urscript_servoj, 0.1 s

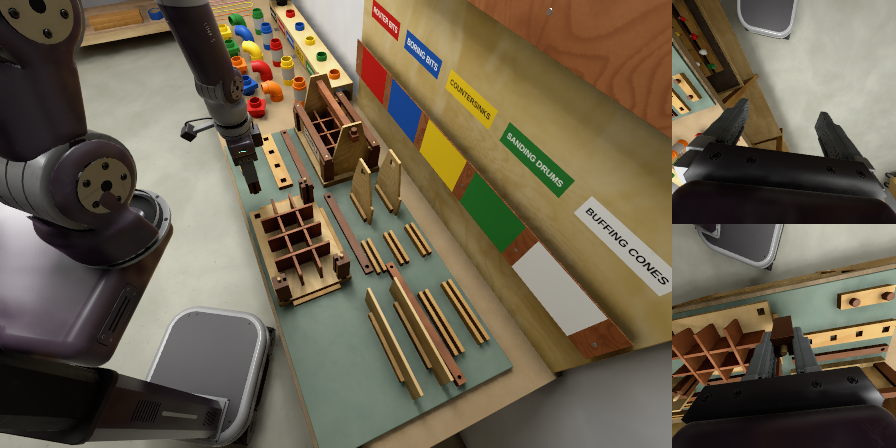R joints 12 21 37 114 2 7 46, 339 -247 139, 1 0 -100, 87 50 1, 27. L joints -3 7 17 117 0 39 3, 375 174 300, 0 0 -100, 0 100 0, 94. Torso joints 822. Base. Camera -134 -513 679, 55 7 -83, 13 -99 0
servoj([0.2116, 0.3696, 0.6498, 1.9842, 0.0413, 0.1307, 0.7958]) # right
rq_move(182) # right
servoj([-0.0475, 0.1309, 0.2904, 2.0395, 0.0007, 0.6818, 0.0468]) # left
rq_move(0) # left
set_torso([0.822])
set_base([0.000, 0.000, 0.0000])

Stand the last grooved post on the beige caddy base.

servoj([0.2644, 0.3280, 0.7192, 2.0582, 0.0598, 0.0368, 0.7247]) # right
rq_move(211) # right
servoj([-0.0478, 0.1332, 0.2902, 2.0370, -0.0002, 0.6818, 0.0478]) # left
set_base([0.000, 0.000, 0.0003])
